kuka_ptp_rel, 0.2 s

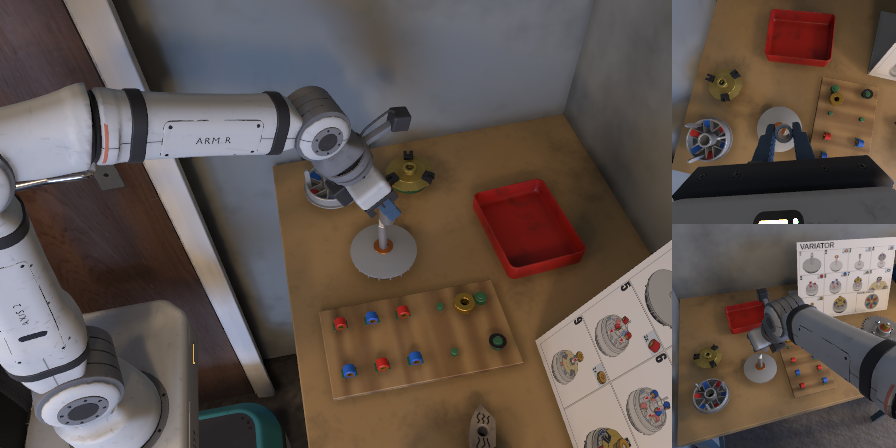R joints -17 3 111 0 41 1, 542 144 157, 40 12 -91, 28 -96 0, 23. Torso joints 330. Camera 435 -421 829, 3 63 -78, 98 -16 -9

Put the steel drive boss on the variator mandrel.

PTP_REL {A1 -1.41, A2 -0.18, A3 0.43, A4 -0.33, A5 0.17, A6 0.50}
GRIP(0.2)
